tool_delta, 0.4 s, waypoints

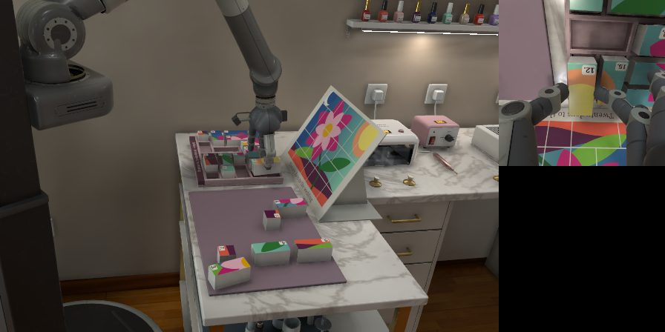R 92 636 1347, 9 100 2, -18 -1 98, 33, tips 0 -30 176, 30 97 176, 0 26 178, -30 95 176. Base. Camera 717, 3 44 90, 100 -6 0

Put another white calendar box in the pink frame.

R501500508501504501485t500508498i500500500m500488496r500500500
